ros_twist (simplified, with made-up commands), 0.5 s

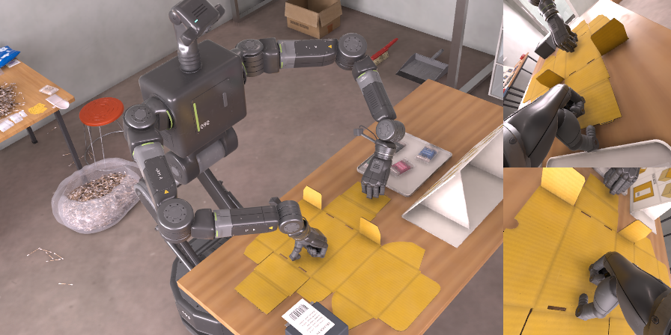R 500 -62 -8, -6 -26 -96, 25 93 -26, 11, tips 16 16 107, 20 42 63, 6 43 74, -10 40 66, -21 39 60. L 489 260 -2, 0 0 -100, -21 98 0, 11, tips 17 -17 107, 21 -42 63, 6 -43 75, -10 -40 66, -22 -39 60. Base. Camera 1310 -858 1381, -59 46 -66, 69 71 -11

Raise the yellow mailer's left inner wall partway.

right_twist: {linear: {x: 0.000, y: 0.000, z: 0.000}, angular: {x: 0.00, y: 0.00, z: 0.00}}
right_gripper: {position: 0.010}
right_thumb: {thumb_x: 0.000, thumb_y: 0.000, thumb_z: 0.000}
right_index: {index_x: 0.000, index_y: 0.000, index_z: 0.000}
right_middle: {middle_x: 0.000, middle_y: 0.000, middle_z: 0.000}
right_ring: {ring_x: 0.000, ring_y: 0.000, ring_z: 0.000}
right_little: {little_x: 0.000, little_y: 0.000, little_z: 0.000}
left_twist: {linear: {x: -0.001, y: -0.014, z: -0.001}, angular: {x: 0.00, y: 0.00, z: 0.00}}
left_gripper: {position: 0.010}
left_thumb: {thumb_x: 0.000, thumb_y: 0.000, thumb_z: 0.000}
left_index: {index_x: 0.000, index_y: 0.000, index_z: 0.000}
left_middle: {middle_x: 0.000, middle_y: 0.000, middle_z: 0.000}
left_ring: {ring_x: 0.000, ring_y: 0.000, ring_z: 0.000}
left_little: {little_x: 0.000, little_y: 0.000, little_z: 0.000}
cmd_vel: {linear: {x: 0.000, y: 0.000}, angular: {z: 0.002}}
